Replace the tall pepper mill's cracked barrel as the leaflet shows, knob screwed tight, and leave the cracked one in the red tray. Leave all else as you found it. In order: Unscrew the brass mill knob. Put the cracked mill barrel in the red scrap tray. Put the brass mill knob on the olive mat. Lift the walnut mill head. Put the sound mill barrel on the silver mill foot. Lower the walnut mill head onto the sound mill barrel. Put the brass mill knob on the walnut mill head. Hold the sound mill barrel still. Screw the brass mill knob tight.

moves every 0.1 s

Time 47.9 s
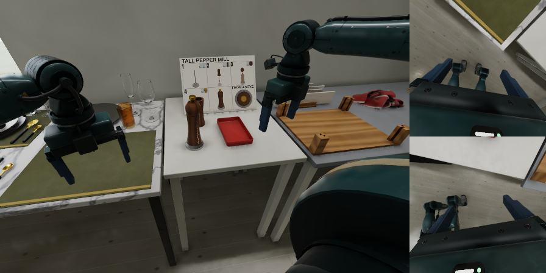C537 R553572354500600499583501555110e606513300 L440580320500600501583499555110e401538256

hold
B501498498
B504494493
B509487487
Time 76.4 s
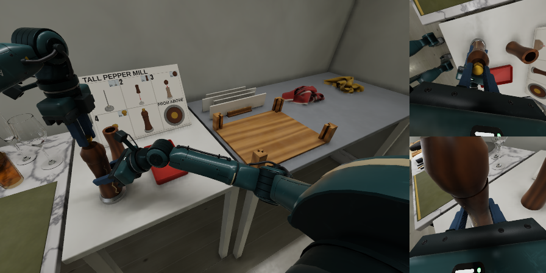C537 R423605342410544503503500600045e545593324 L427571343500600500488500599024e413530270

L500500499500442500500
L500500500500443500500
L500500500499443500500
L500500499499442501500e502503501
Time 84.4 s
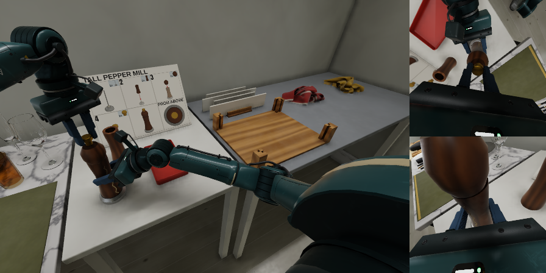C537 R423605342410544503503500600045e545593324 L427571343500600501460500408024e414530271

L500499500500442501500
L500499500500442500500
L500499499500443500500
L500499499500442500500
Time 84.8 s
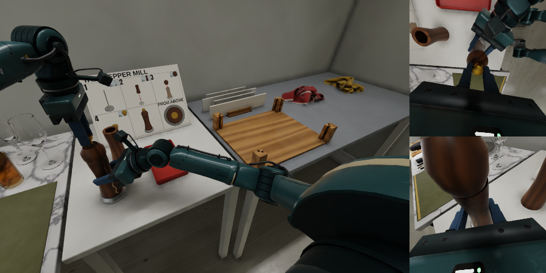C537 R423605342410544503503500600045e545593324 L427570343500600500541500409024e414530271

L501499500500442500500
L501500500500446500500
L500500500500465500500
L500500500
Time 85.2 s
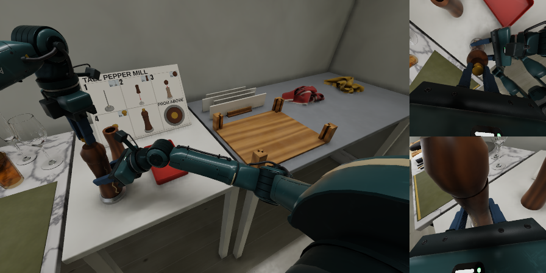C537 R423605342410544503503500600045e545593324 L427570343500600500586500450024e414530271

hold
hold
L500490500
L496481498
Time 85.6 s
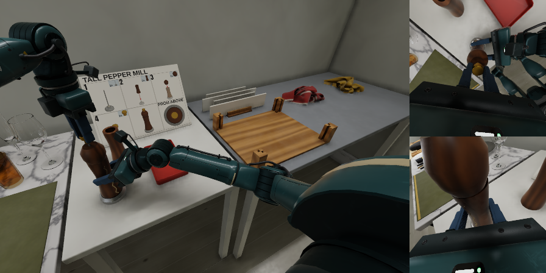C537 R423605342410544503503500600045e545593324 L427568343500600500586500450024e415529271

L485479494500505500500
L472487489500510500500
L460497484500514500500
L454507481500516500500
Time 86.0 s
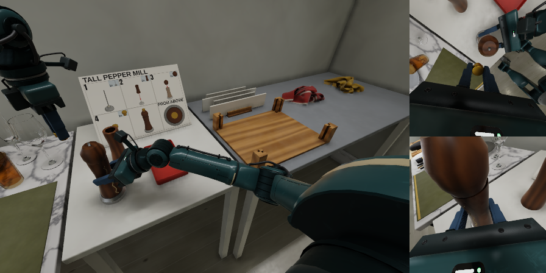C537 R423605342410544503503500600045e545593324 L417563339500600500579500439024e408526266

L452516480500515500500
L453522480500514500500
L456529481499513500500
L461534484499512500500
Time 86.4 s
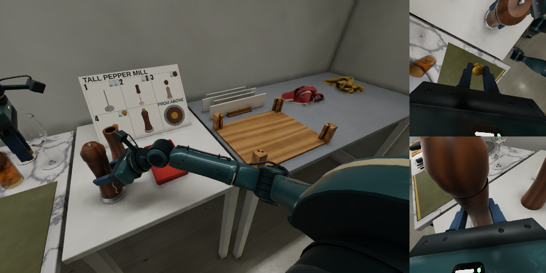C537 R423605342410544503503500600045e545593324 L397572331500600500565500424024e396532257

L466540486500510500500
L470544488500508500500
L476548490500506500500
L481551492500504500500
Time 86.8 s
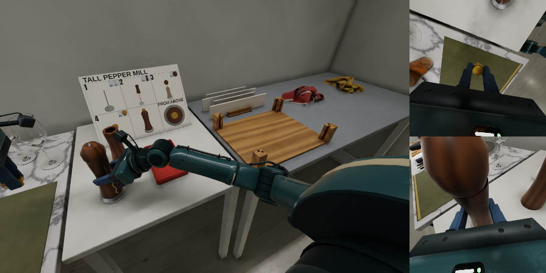C537 R423605342410544503503500600045e545593324 L384593325500600500554500416024e390541251

L487553494
L490553496
L495548498
L497542499
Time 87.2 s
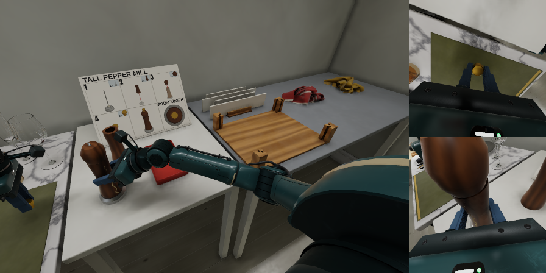C537 R423605342410544503503500600045e545593324 L380614324500600499554500416024e390551250

L499531499
L500520499
L500513500
L500511500500501500500
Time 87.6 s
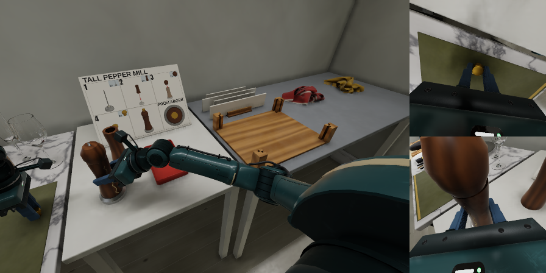C537 R423605342410544503503500600045e545593324 L380623324500600500554500416024e391556251

L500506500
L500502500
hold
hold
L500500500
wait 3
L500500500500500500540
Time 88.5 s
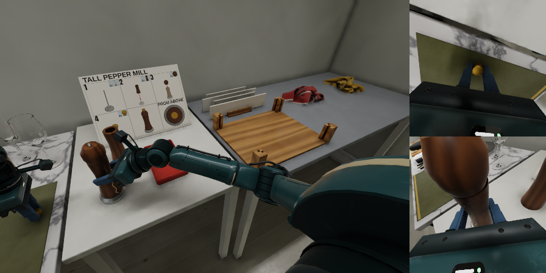C537 R423605342410544503503500600045e545593324 L380623324500600500553500415024e391556251

L500500500500500500540
L500500500500500500540
L500500500500500500538
hold
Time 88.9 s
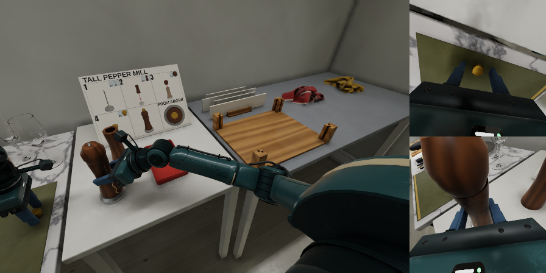C537 R423605342410544503503500600045e545593324 L380623324500600500553500415058e391556251

hold
hold
hold
L500496500
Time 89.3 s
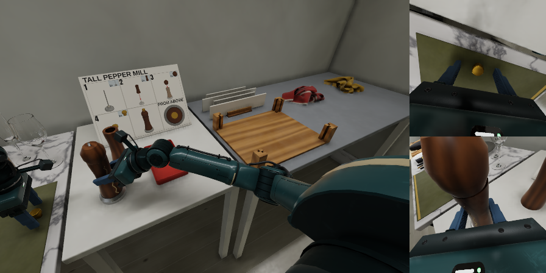C537 R423605342410544503503500600045e545593324 L380623324500600500553500415074e391556251

L500485500
L501470501
L504455502
L507447503
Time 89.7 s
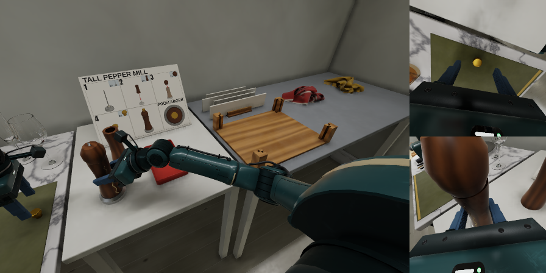C537 R423605342410544503503500600045e545593324 L380612324500600500553500415074e389551250

L511444505
L516446507500501500500
L521447509500502500500
L527450511500504500500
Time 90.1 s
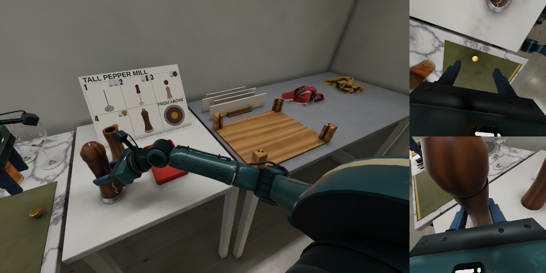C537 R423605342410544503503500600045e545593324 L387589327500600500552500414074e390540252

L532455513500505500500
L538461516500506499500
L543467518500506499500
L546473520500507500500
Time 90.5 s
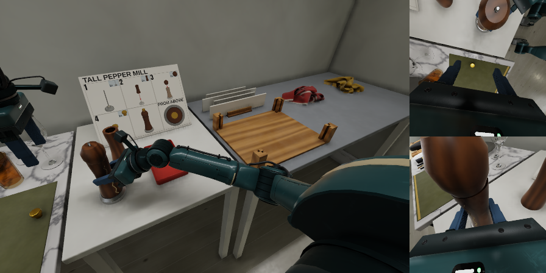C537 R423605342410544503503500600045e545593324 L405571334500600500544500410074e398532259

L549480520499508500500
L549488520500508500500
L544498518500507500500
L534509514500506500500
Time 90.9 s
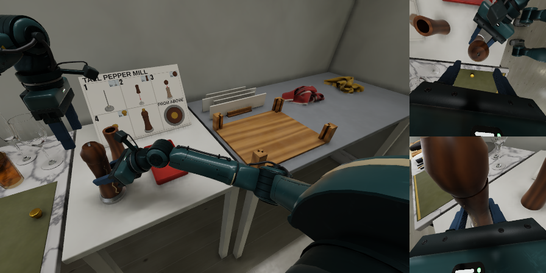C537 R423605342410544503503500600045e545593324 L422566341500600500535500406074e411528268

L519520508500504500500
L507526503
L500528501
L500527500
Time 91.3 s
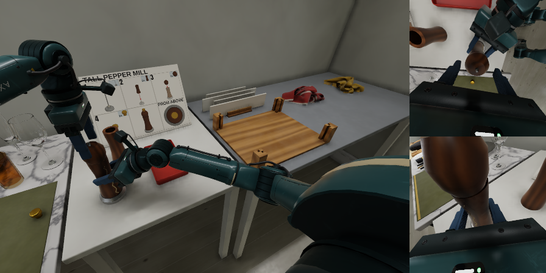C537 R423605342410544503503500600045e545593324 L427576343500600500531500405074e413533270

L500526500
L500521500
L499512500
L500503500
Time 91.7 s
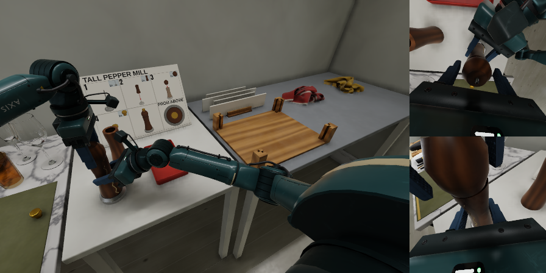C537 R423605342410544503503500600045e545593324 L427585343500600500531500405074e411537270

hold
hold
L500500500500500500460
L500500500500500500460
L500500500500500500460
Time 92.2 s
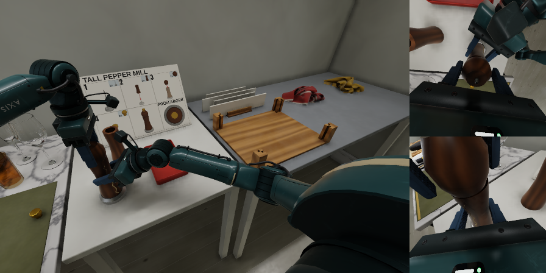C537 R423605342410544503503500600045e545593324 L427585343500600500531500405061e411537270

L500500500500500500460
L500500499500500500490
L500500499500500500490
L500496499500500500490
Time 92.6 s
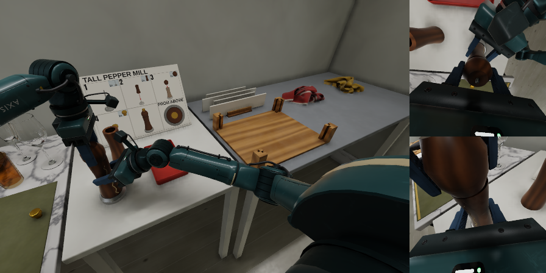C537 R423605342410544503503499600045e545593324 L427584343500600500531501405057e411537270

L500485499
L500474499
L500469500
L500468500
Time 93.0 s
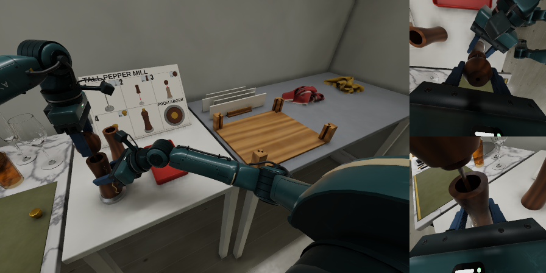C537 R423605342410544503503500600045e545593324 L427574343500600500531500405057e412533270

L499467499
L492468497
L477474492
L462481487
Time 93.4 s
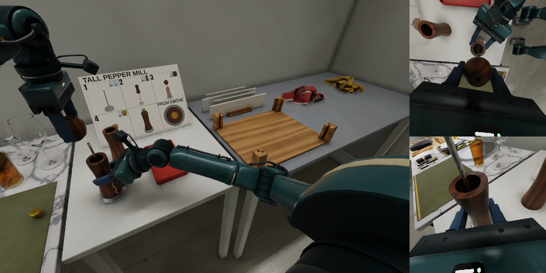C537 R420603340410544502502500600045e543591323 L420562339500600500532500405057e410525267

L452488483
L448494481
L447498481499500500500
L451500482
